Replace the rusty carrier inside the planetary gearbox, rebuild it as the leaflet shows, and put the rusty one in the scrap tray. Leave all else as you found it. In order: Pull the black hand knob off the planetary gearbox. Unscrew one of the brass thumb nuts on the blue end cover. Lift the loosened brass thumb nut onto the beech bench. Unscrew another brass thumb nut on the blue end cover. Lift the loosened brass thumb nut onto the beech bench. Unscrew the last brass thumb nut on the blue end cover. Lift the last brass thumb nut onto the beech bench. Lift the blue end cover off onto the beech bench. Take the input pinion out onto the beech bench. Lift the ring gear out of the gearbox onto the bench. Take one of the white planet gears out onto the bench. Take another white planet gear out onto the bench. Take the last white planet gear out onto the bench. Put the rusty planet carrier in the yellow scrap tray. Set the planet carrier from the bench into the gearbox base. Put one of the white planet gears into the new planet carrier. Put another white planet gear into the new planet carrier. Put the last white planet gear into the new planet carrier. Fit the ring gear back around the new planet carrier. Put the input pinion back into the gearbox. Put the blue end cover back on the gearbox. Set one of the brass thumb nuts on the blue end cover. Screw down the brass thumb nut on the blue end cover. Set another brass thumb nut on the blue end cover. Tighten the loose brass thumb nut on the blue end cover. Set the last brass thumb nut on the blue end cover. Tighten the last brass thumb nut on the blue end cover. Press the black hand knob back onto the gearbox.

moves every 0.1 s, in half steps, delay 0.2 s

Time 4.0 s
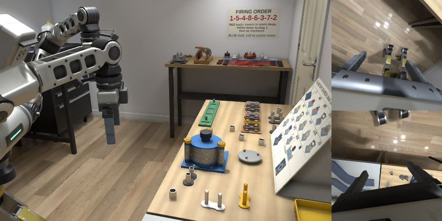C521 R463583428500600500494500600110e415542376 L432565514500600499507499400110e378537554

hold
R500496500 L500496500
R500484500e500484500 L500484500e500484500
R500468500e500466500 L500468500e500466500
R500456500e500458500 L500456500e500456500
R500448500e500456502 L500448500e500454496
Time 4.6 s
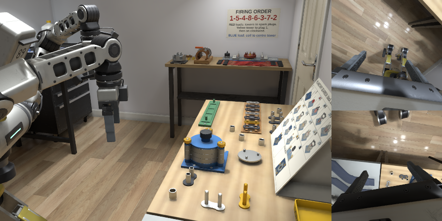C521 R463581428500600500494500600110e415541377 L432562514500600499507499400110e378536554

R500450500e500456502 L500450500e500456496
R500458500e500458500 L500458500e500460500
R500462500e500460500 L500462500e500460500
R500462500e500460500 L500462500e500460500
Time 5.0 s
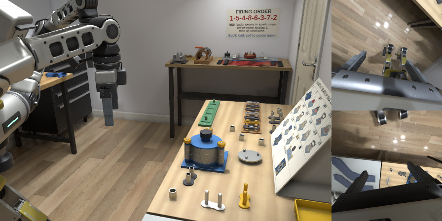C521 R463570428500600500494500600110e414531377 L432551514500600499507499400110e378526553

R500458500e500460500 L500460500e500460500
R500460500e500460500 L500460500e500460500
R500470500e500462498 L500470500e500464504
R500486500e500474496 L500486500e500476506
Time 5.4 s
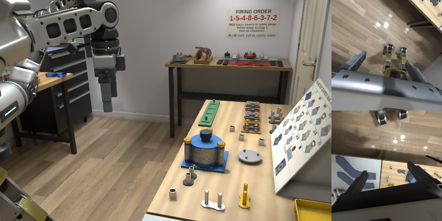C521 R463561428500600500494500600110e414522377 L432542514500600499507499400110e378517553

L500496500
hold
hold
hold
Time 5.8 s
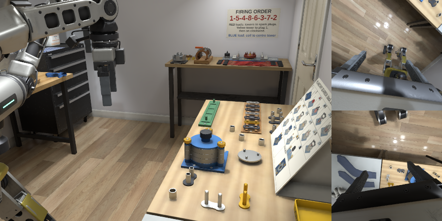C521 R463558428500600500493500600110e414516376 L432539514500600500507500400110e378511554

R490508506500510500460 L498500514
R478520512500520500460 L498500532
R470528516500526500463 L496500550
R468532518500530500500 L497498560
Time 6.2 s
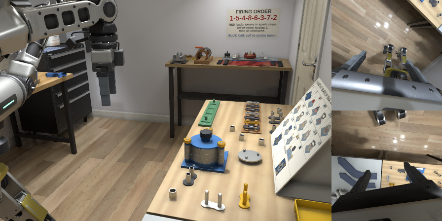C521 R462560429500600500499500600077e414516376 L432539517500600500506500400110e378512554

R468534520500532500500 L495500572
R468534520500532500500 L495500580
R468532520500532500500e488488504 L497500574e480514520
R468532518500530500500e486486506 L497498562e476502508
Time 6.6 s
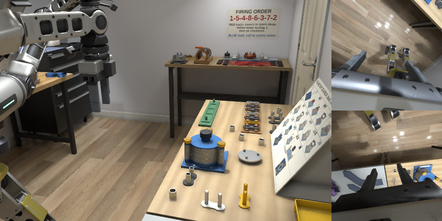C521 R455567433500600500522500598056e412515375 L431539531500600499506499400110e375516560

R472528514502526500500e490490504 L496498546e480498502
R478520512502520502500 L498500530e488498502
R490510506 L500500514e494500500
R498504502500502500500
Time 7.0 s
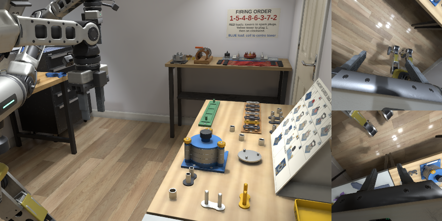C521 R448574437500600500542500591056e410513376 L430539543500600499506499400110e370518564

R500500500
hold
L500500500 B500500501
B500500509
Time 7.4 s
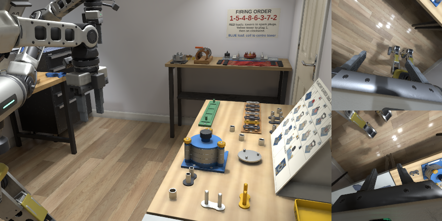C521 R447574437500600500544500590056e409513376 L430539544500600499506499400110e369518564

B499500523
L498500502 B498500539
B497500552
R500500502 L498500502 B497500561
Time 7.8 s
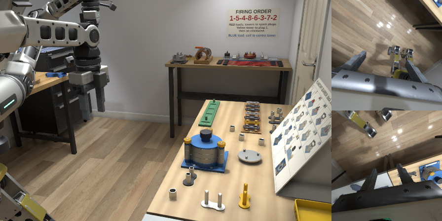C521 R448574442500600500540500592056e412513378 L426539548500600500511500401110e366518564

R500500502 B497500566
B497500567
B497500562
B498499553
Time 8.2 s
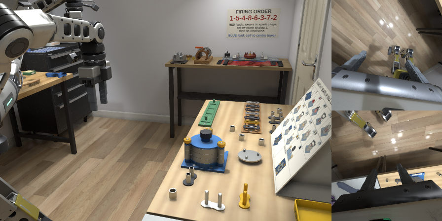C521 R447574461500600500522500598056e423513390 L405539561500600499530499405110e344518565

B498499541
B499500527
hold
R501500498 L503500499 B506500499
